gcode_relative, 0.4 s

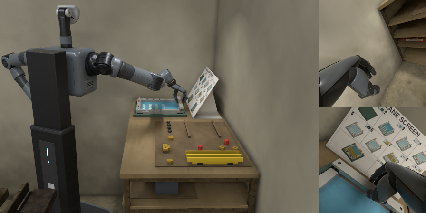R 652 -450 945, 2 -1 -100, 43 -90 2, 18, tips 16 28 123, 25 62 125, 6 62 125, -14 62 122. L 291 261 788, 1 0 -100, -100 0 -1, 30, tips 17 -24 124, 26 -70 125, 6 -70 125, -13 -41 66. Base. Camera -1345 -1153 1597, 87 37 -31, 40 -92 1

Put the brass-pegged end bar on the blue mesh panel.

T1 G91 G1 X-1.3 Y-0.1 Z-3.0 A0.0 B0.0 C0.0 S3.2
T2 G91 G1 X0.0 Y0.0 Z0.0 A0.0 B0.0 C0.0 S30.0
